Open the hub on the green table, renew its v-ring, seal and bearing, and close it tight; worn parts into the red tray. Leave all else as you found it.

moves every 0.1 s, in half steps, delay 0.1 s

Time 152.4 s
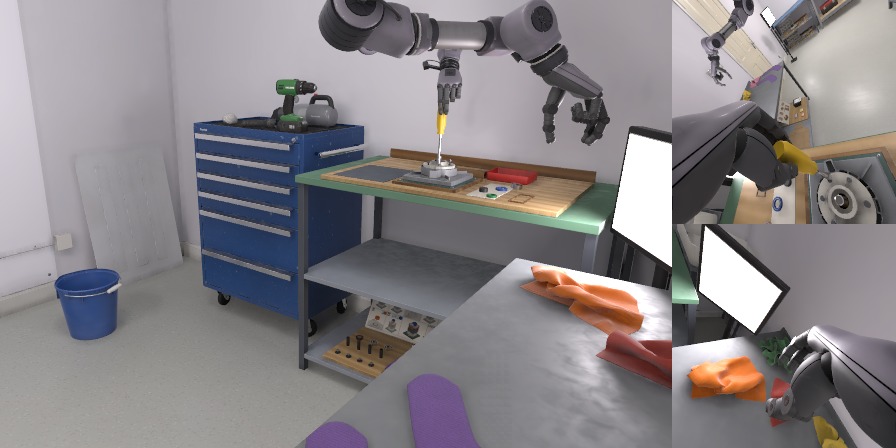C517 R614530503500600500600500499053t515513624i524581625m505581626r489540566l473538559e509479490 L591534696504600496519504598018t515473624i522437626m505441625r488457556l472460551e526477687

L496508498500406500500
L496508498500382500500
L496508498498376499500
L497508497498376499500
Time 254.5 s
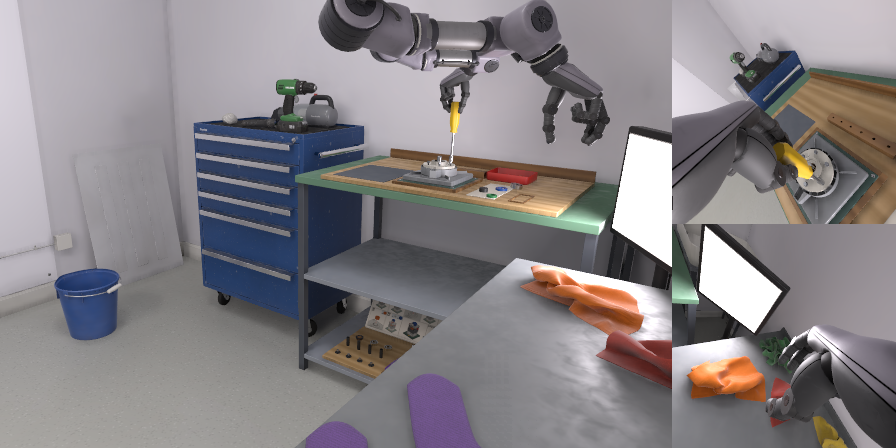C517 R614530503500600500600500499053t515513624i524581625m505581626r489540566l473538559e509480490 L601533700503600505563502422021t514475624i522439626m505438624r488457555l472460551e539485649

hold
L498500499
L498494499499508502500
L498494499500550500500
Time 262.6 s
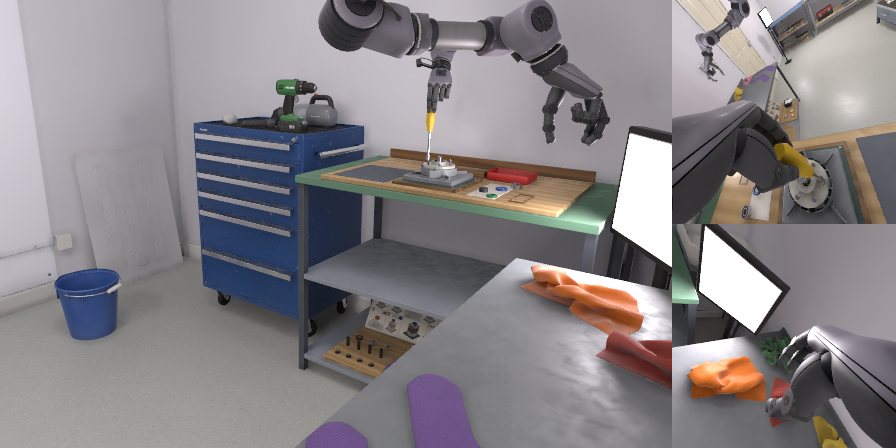C517 R614530503500600500600500499053t515513624i524581625m505581626r489540566l473538559e509479490 L584534713495600500520501598021t516475624i522439626m505439625r488457555l472460551e529472694

L501506498499500497500
L501508498
L498508499500492500500
L498508499500450500500
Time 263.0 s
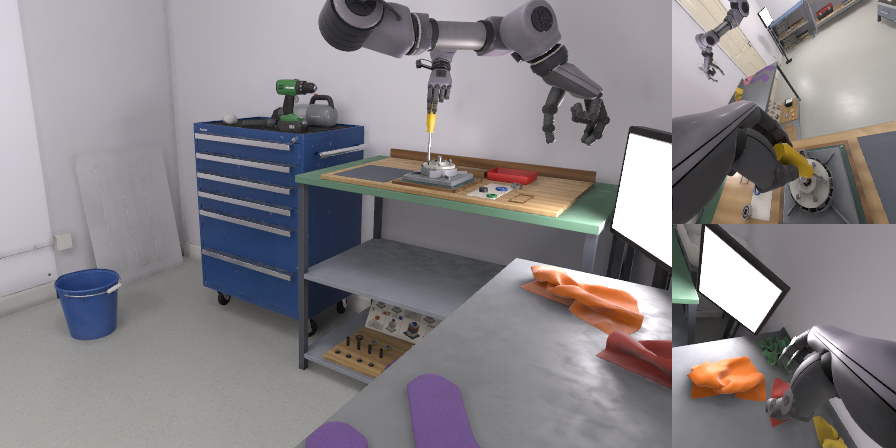C517 R614530503500600500600500499053t515513624i524581625m505581626r489540566l473538559e509479490 L584534713496600499519501598021t515475624i522439625m505439625r488457555l472460551e529472694

L496508500500406500500
L493508501500382500500
L496508498498378499500
L495508498498380499500
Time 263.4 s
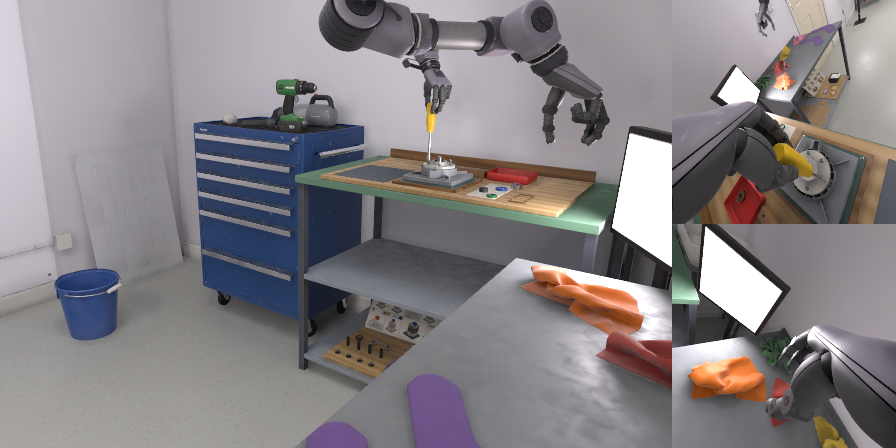C517 R614530503500600500600500499053t515513624i524581625m505581626r489540566l473538559e509479490 L585535713497600498454500589021t515475624i522439625m505439625r488457555l472460551e512470701

L495508498501384498500
L495508498501392498500
L495508496499398497500
L497508497499400497500
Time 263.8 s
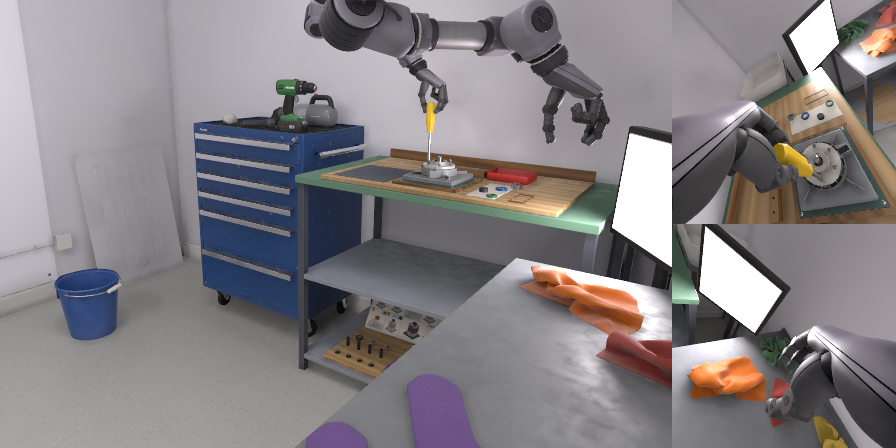C517 R614530503500600500600500499053t515513624i524581625m505581626r489540566l473538559e509479490 L584534713499600497404500528021t514475624i522439625m505439625r488457555l472460551e488465704

L497508497501400498500
L497508497501396498500
L498508499500390500500
L498508499502380501500
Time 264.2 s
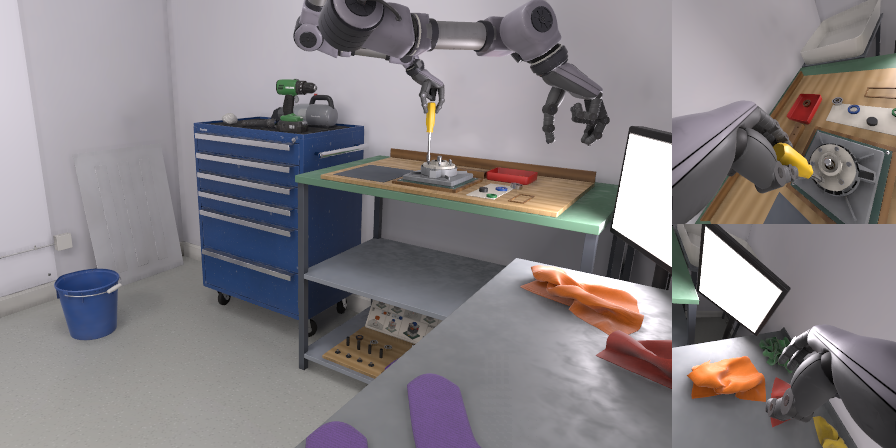C517 R614530503500600500600500499053t515513624i524581625m505581626r489540566l473538559e509479490 L584534713503600497410501457021t514475624i522439625m505439625r488457555l472460551e481475689

L498508499502376501500
L499508497502376501500
L498508499501376503500
L497508497501378503500
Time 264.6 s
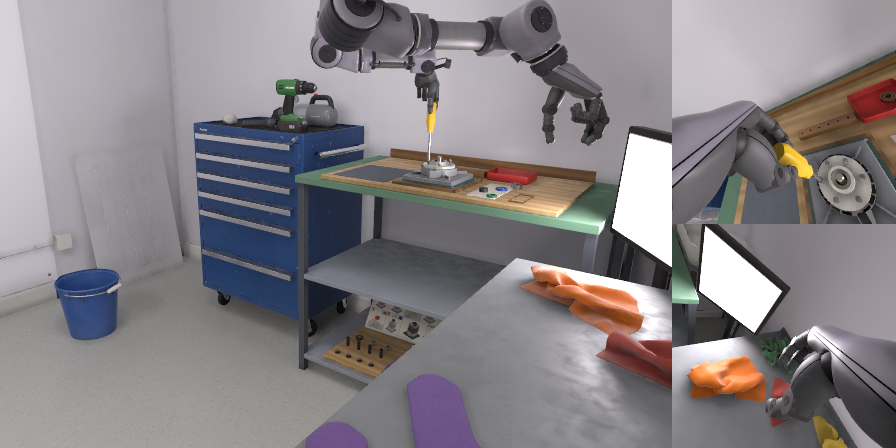C517 R614530503500600500600500499053t515513624i524581625m505581626r489540566l473538559e509480490 L585534714505600500477501403021t514475624i522439625m505439625r488457555l472460551e495488667

L497508497501376503500
L500506496501382503500
L500506496500422504500
L497506497500466504500
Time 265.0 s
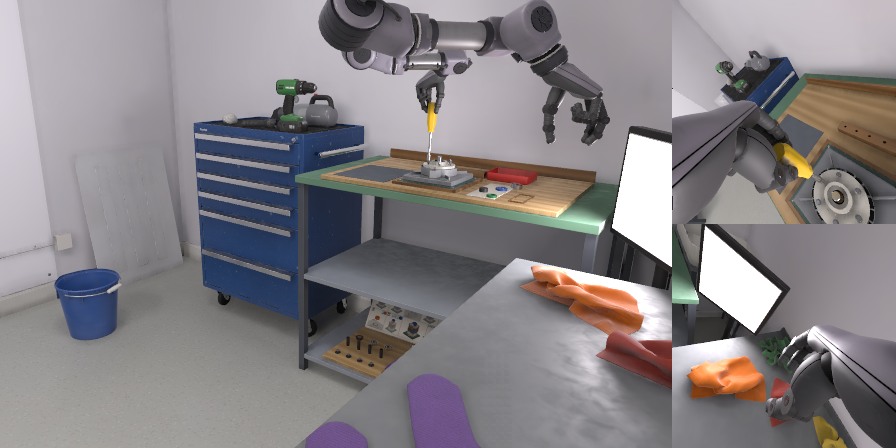C517 R614530503500600500600500499053t515513624i524581625m505581626r489540566l473538559e509480490 L585534714504600504557501418021t514475624i522439625m505439625r488457555l472460551e519490660

hold
hold
L498500499
L498496499500508500500
L500496500500550500500
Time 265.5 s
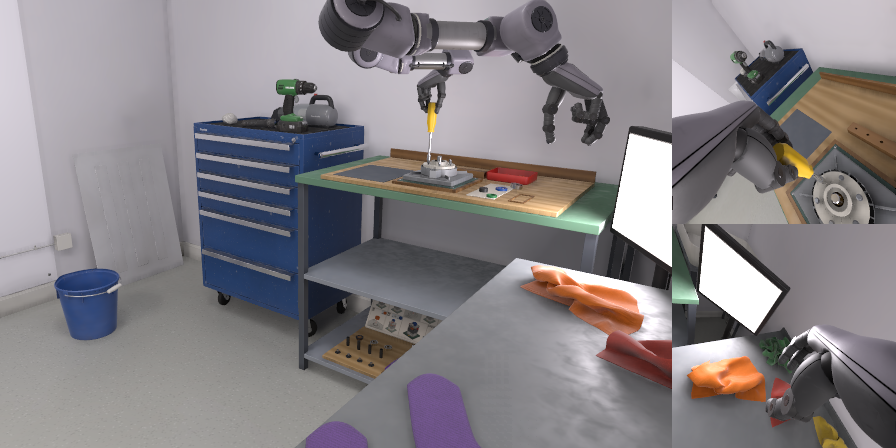C517 R614530503500600500600500499053t515513624i524581625m505581626r489540566l473538559e509480490 L584534713502600504563502422021t514475624i522439625m505439625r488457555l472460551e524489661

L499496502500594500500
L497500501500616500500
L499498502500624500500
L502498501500624500500
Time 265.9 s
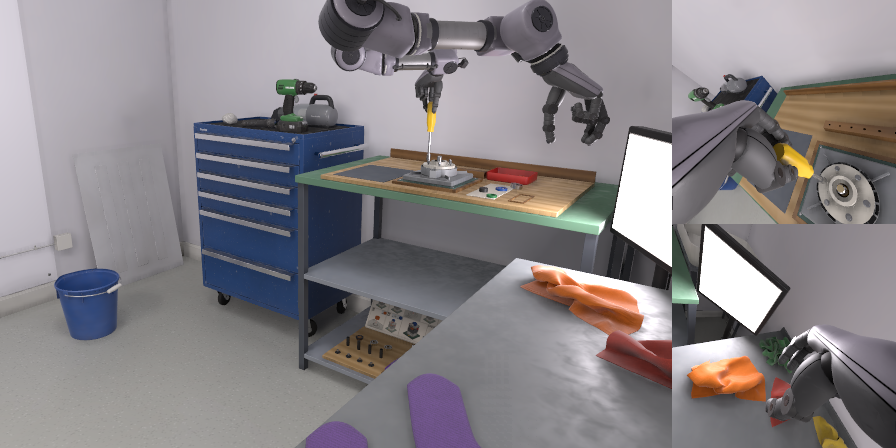C517 R614530503500600500600500499053t515513624i524581625m505581626r489540566l473538559e509479490 L584534713503600502512501401021t514475624i522439625m505439625r488457555l472460551e508491661

L500498500499624497500
L501498498499622497500
L501496498499622497500
L503496499497618497500
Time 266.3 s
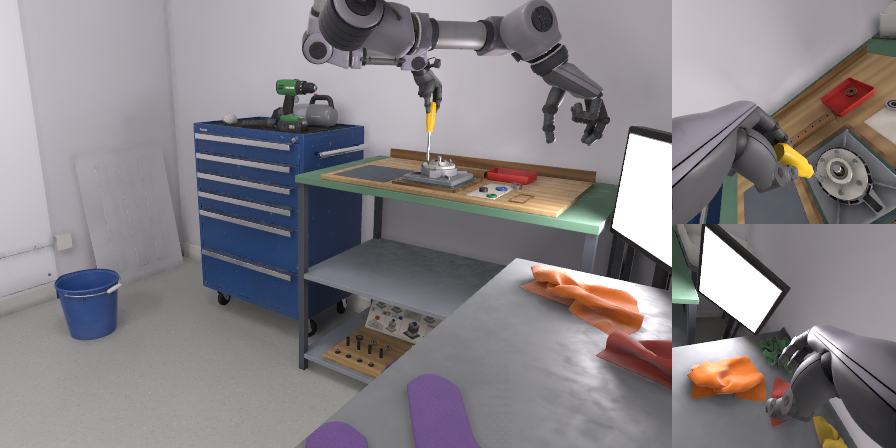C517 R614530503500600500600500499053t515513624i524581625m505581626r489540566l473538559e509479490 L584534713502600499430501429021t514475624i522439625m505439625r488457555l472460551e486483676

L500496500496612498500t507462484i499520492m500521488
L499496502498604499500
L499498502498598499500
L501498503498598499500
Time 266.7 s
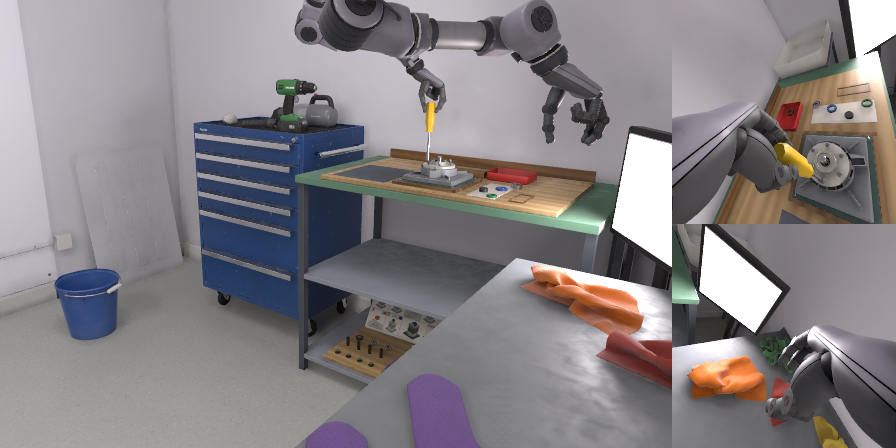C517 R614530503500600500600500499053t515513624i524581625m505581626r489540566l473538559e509479490 L584534713500600497400500503021t515475624i522439626m505439625r488457555l472460551e482468699

L502496501496604500500
L503496499496608500500
L503496499497612501500
L503496499497620501500t503462484m500520488
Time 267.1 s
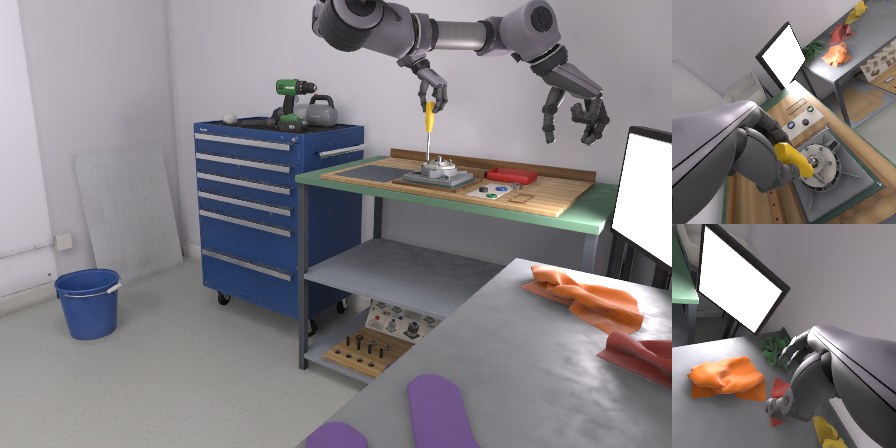C517 R614530503500600500600500499053t515513624i524581625m505581626r489540566l473538559e509480490 L584534713498600498428500569021t516475624i522439626m505439625r488457555l472460551e497465705

L503496499497622501500
L502496496497618501500
L502496496498580504500
L502496496500532504500
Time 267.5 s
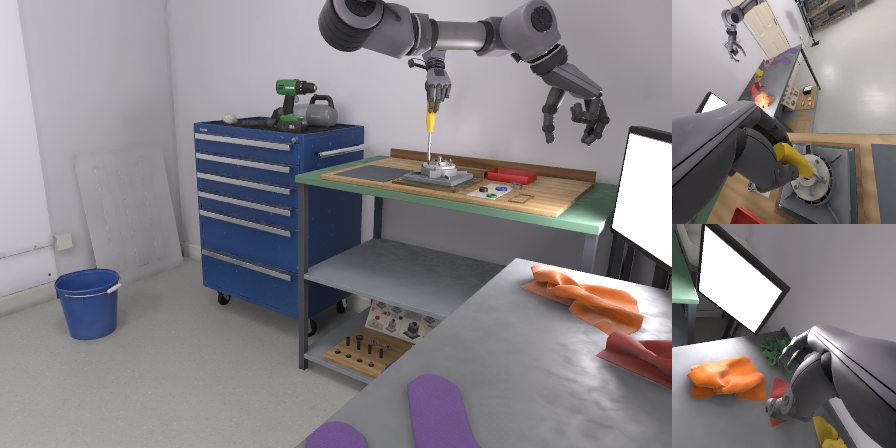C517 R614530503500600500600500499053t515513624i524581625m505581626r489540566l473538559e509480490 L584534713498600499506501600021t515475624i522439626m505439625r488457555l472460551e524471697

L497498501
hold
hold
L497502501
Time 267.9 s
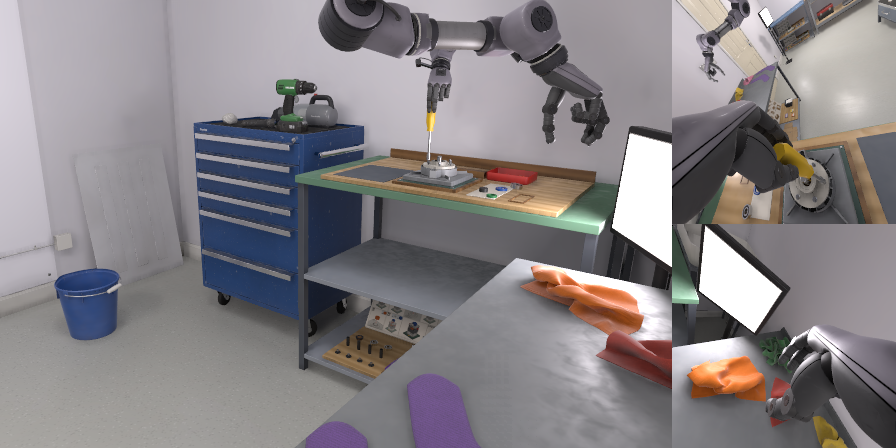C517 R614530503500600500600500499053t515513624i524581625m505581626r489540566l473538559e509480490 L584533713496600499520501598021t515475624i522439626m505439625r488457555l472460551e529471694

L495504502
L496506500
L496508498500492500500
L498508499501452498500
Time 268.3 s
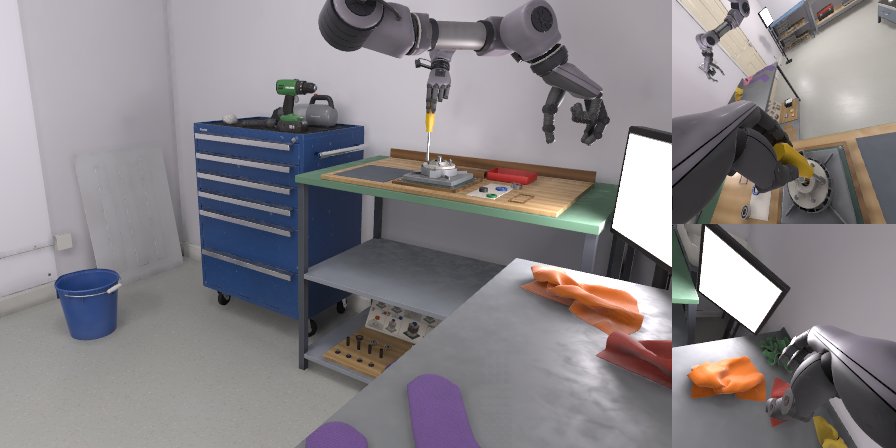C517 R614530503500600500600500499053t515513624i524581625m505581626r489540566l473538559e509479490 L583534713496600500520501598021t515475624i522439626m505439625r488457555l472460551e529472694

L497508501501406498500
L496506500500382500500
L499506497498376499500
L499506497499384497500
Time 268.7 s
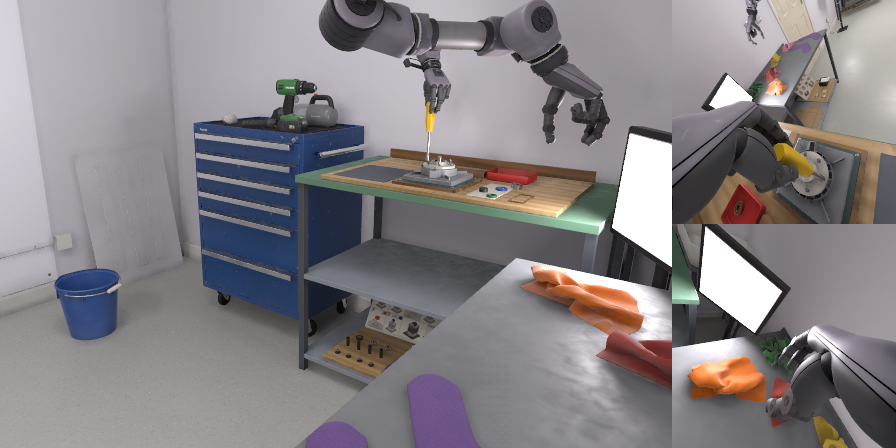C517 R614530503500600500600500499053t515513624i524581625m505581626r489540566l473538559e509479490 L584534713496600499464500593021t515475624i522439625m505439624r488457555l472460551e510469702

L496508498499392497500
L496508498499396497500
L497506497501400498500
L500506496501400498500
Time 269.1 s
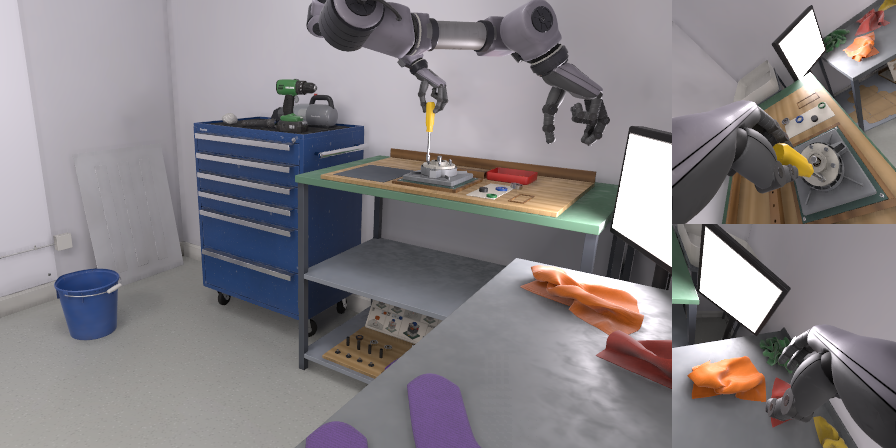C517 R614530503500600500600500499053t515513624i524581625m505581626r489540566l473538559e509479490 L584534713499600496408500538021t514475624i522439625m505439624r488457555l472460551e488464705

L500506496501400498500
L499506497501398498500
L498506499503392499500
L500506500502382501500
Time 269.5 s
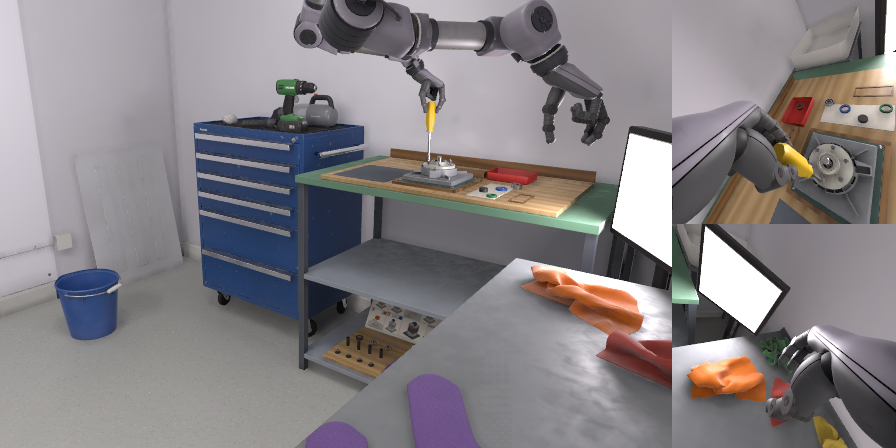C517 R614530503500600500600500499053t515513624i524581625m505581626r489540566l473538559e509479490 L584534713502600496406501467021t514475624i522439626m505439624r488457555l472460551e481474690

L499506497502378501500
L499506497502376501500
L499506497501378503500
L498506499501376503500
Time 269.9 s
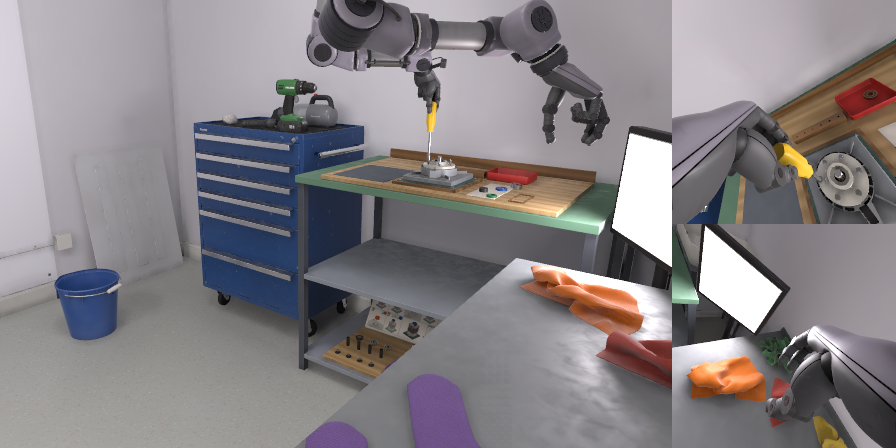C517 R614530503500600500600500499053t515513624i524581625m505581626r489540566l473538559e509480490 L584534713505600499464501407021t514475624i522439626m505439624r488457555l472460551e494488668

L498506499501376503500
L497506497501380503500
L498500495500418504500
L497494497500468504500
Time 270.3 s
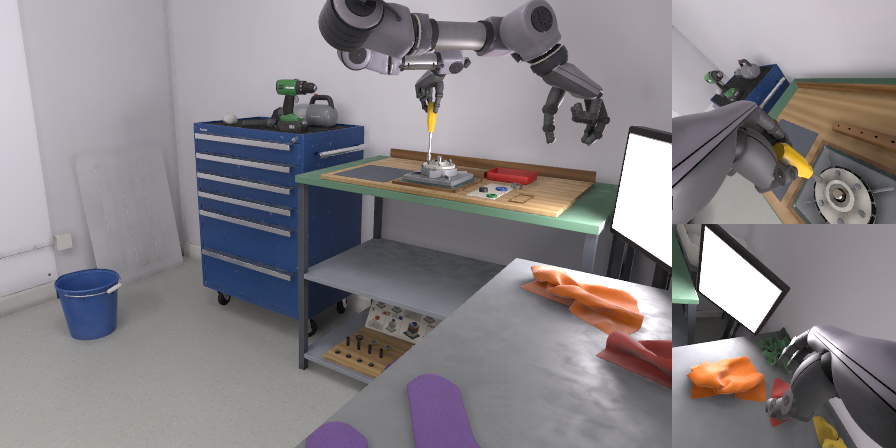C517 R614530503500600500600500499053t515513624i524581625m505581626r489540566l473538559e509480490 L584534714504600503550500413021t514475624i522439626m505439624r488457555l472460551e519490661

L498494499501532503500
L501496503500586500500
L500500500500614500500
L499498502500624500500
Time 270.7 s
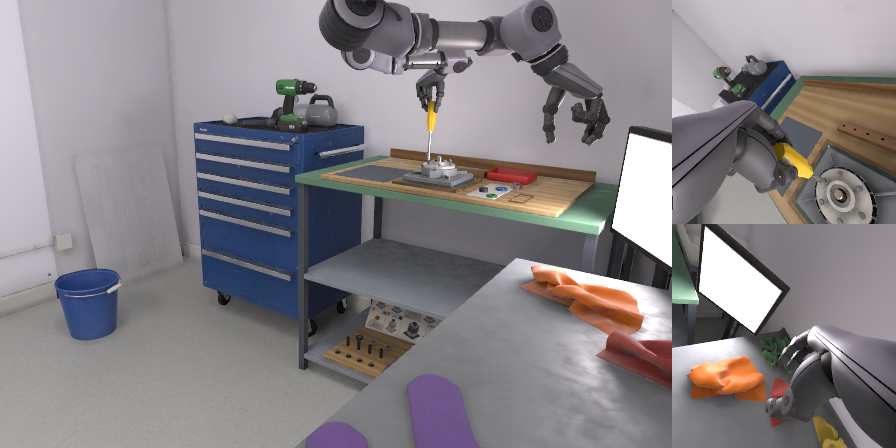C517 R614530503500600500600500499053t515513624i524581625m505581626r489540566l473538559e509479490 L584533713503600502537501407021t514475624i522439626m505439624r488457555l472460551e516490660

L500498500501626498500t507462484
L500498500501622498500
L501498498499624497500
L503496499499622497500
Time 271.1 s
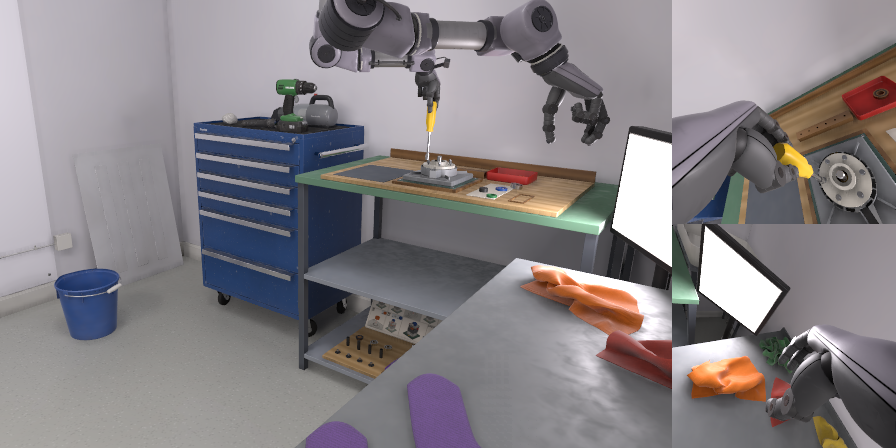C517 R614530503500600500600500499053t515513624i524581625m505581626r489540566l473538559e509479490 L584534713502600500451501413021t515475624i522439626m505439624r488457555l472460551e491487670

L500496500499618497500
L500496500496612498500
L500496500496606498500
L500496500498600499500
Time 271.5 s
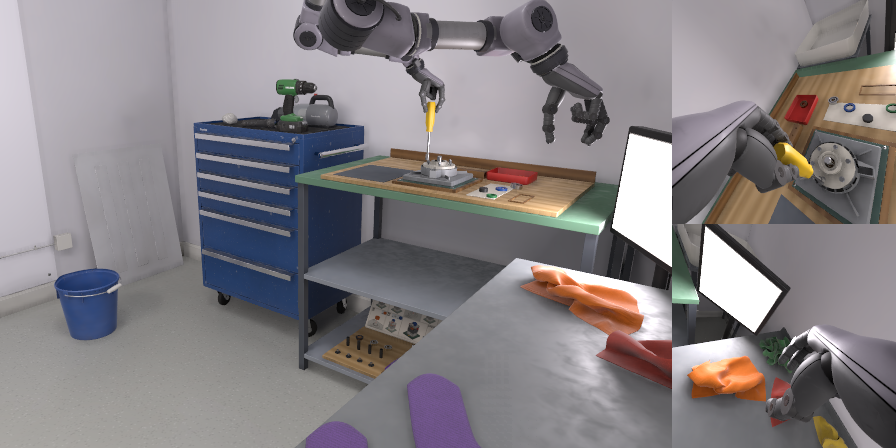C517 R614530503500600500600500499053t515513624i524581625m505581626r489540566l473538559e509479490 L584534713501600498402500481021t516475624i522439626m505439624r488457555l472460551e481472693

L499498502498600499500
L501496503498602499500
L503496499496606500500
L501496498496612500500t504462484
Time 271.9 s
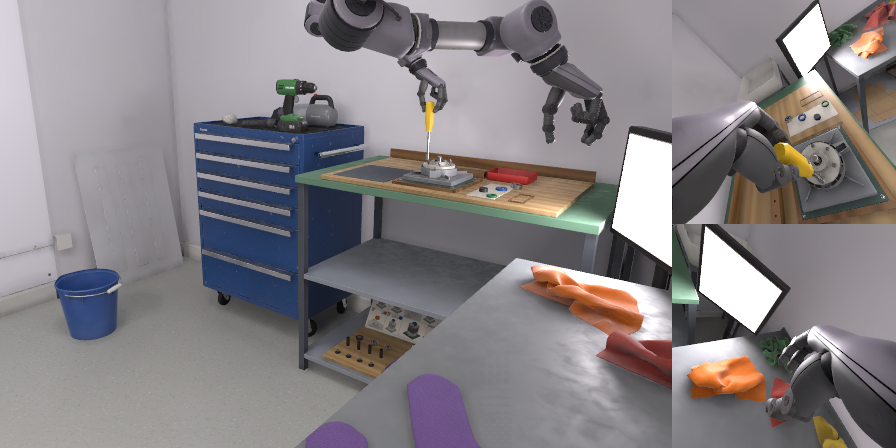C517 R614530503500600500600500499053t515513624i524581625m505581626r489540566l473538559e509480490 L584534713499600498414500551021t516475624i522439626m505439624r488457555l472460551e490464706

L501496498497616501500
L501496498497620501500
L503496499497624501500
L502494496499590502500
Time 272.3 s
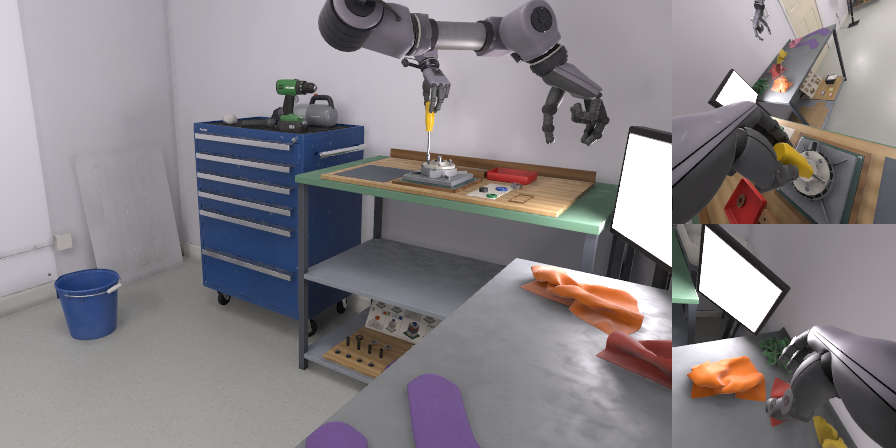C517 R614530503500600500600500499053t515513624i524581625m505581626r489540566l473538559e509480490 L583534713497600499479501598021t515475624i522439626m505439624r488457555l472460551e515470701

L502496496500540504500
hold
hold
L500498500
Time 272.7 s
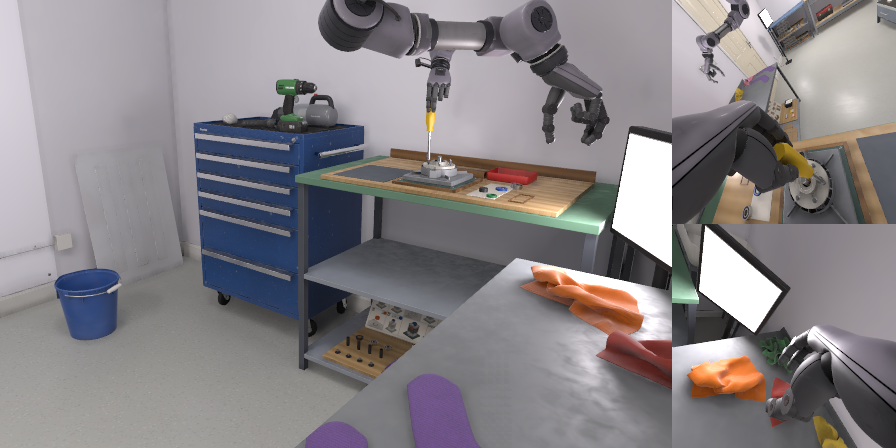C517 R614530503500600500600500499053t515513624i524581625m505581626r489540566l473538559e509480490 L584533713496600499520502598021t515475624i522439626m505439624r488457555l472460551e528471694

hold
hold
L502500501
L503504499499500502500
L501506498
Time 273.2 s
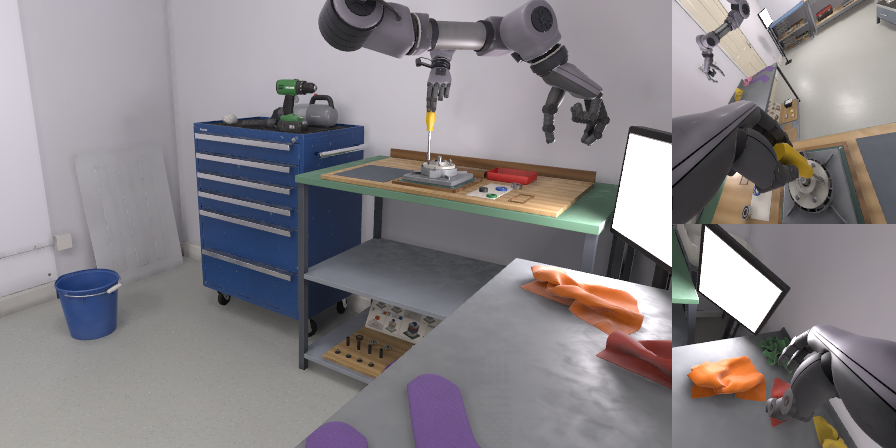C517 R614530503500600500600500499053t515513624i524581625m505581626r489540566l473538559e509479490 L584533713495600499520501598021t515475624i522439626m505439624r488457555l472460551e529471694

L499508497502498501500
L498506499502464501500
L500508500502416501500
L497506503500386500500
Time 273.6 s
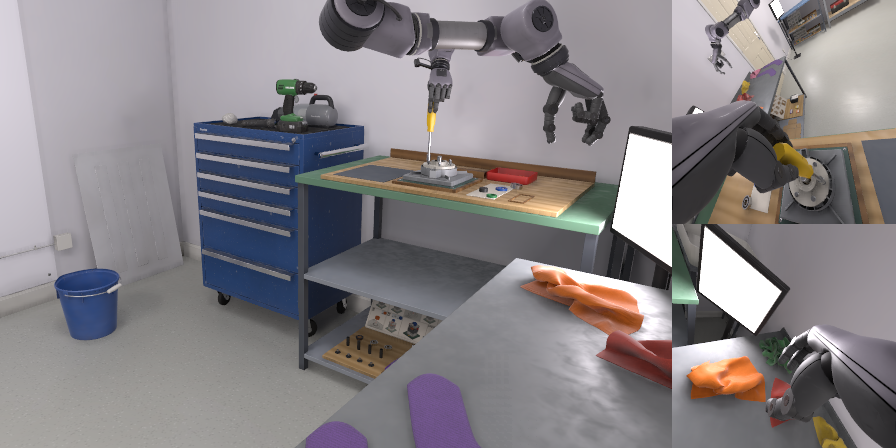C517 R615530503500600500600500499053t515513624i524581625m505581626r489540566l473538559e509479490 L584534713495600499502501600021t515475624i522439626m505439624r488457555l472460551e527471695

L496506500498378499500
L496506498499380497500
L496508498501386498500
L495508498501388498500
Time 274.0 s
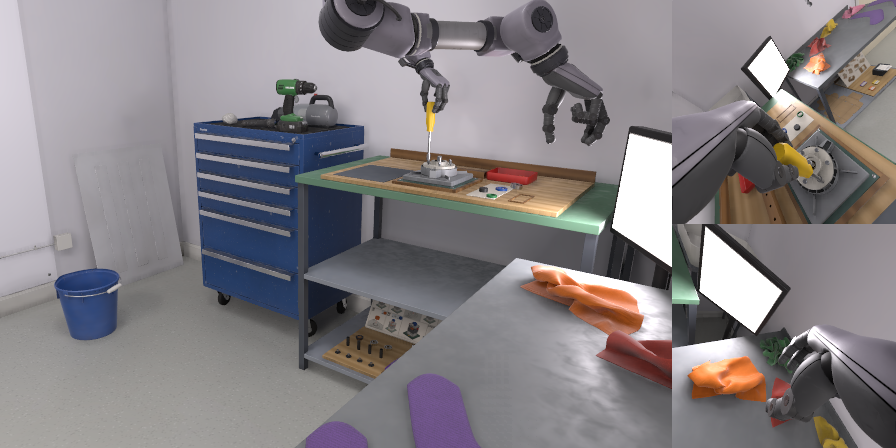C517 R614530503500600500600500499053t515513624i524581625m505581626r489540566l473538559e509479490 L584534713497600496426500567021t515475624i522439626m505439624r488457555l472460551e500466705

L495506496499396497500
L497506497499402497500
L499506497501400498500
L498506495501398498500
